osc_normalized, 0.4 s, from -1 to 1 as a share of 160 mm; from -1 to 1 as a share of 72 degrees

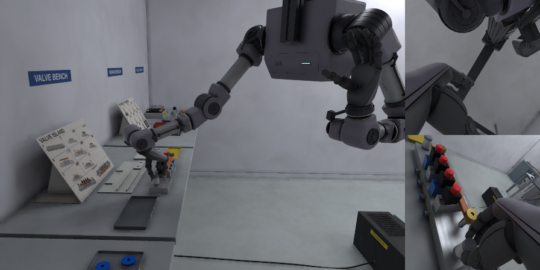R 448 -377 80, 0 0 -100, -99 -14 0, 17, tips 15 30 124, 22 63 125, 5 62 125, -12 43 55, -28 40 51. L 244 277 573, 76 -17 62, 61 -13 -78, 96, tips 15 12 123, 26 -105 124, 5 -106 125, -16 -106 122, -40 -102 103. Base. Camera 916 700 545, -53 -81 -24, -84 55 1

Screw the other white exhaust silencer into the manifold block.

[0.001, -0.003, -0.025, 0.000, 0.000, 0.003, 0.93, -0.015, -0.107, 0.035, 0.006, 0.053, 0.014, 0.000, 0.052, 0.020, 0.000, 0.000, 0.000, 0.000, 0.000, 0.000, 0.000, 0.000, 0.000, 0.000, 0.000, 0.000, -1.00, 0.000, 0.000, 0.000, 0.000, 0.000, 0.000, 0.000, 0.000, 0.000, 0.000, 0.000, 0.000, 0.000, 0.000, 0.000, 0.000, 0.000, 0.000]
